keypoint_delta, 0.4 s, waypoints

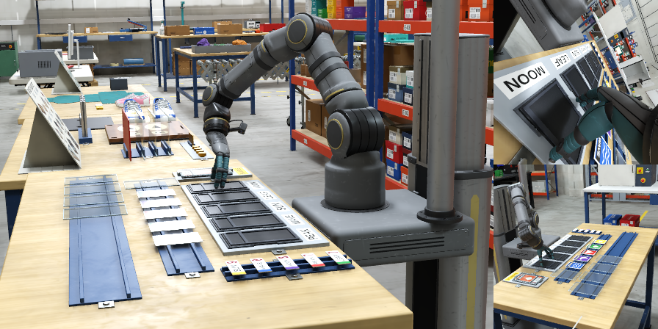R -82 402 1778, -20 98 -5, 21 0 -98, 81, tips 12 -11 103, 18 89 104, 3 90 105. Base. Camera 423, 0 20 98, 100 2 0

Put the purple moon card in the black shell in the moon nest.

R499485500t500499500i500501500m500499500 B500500500
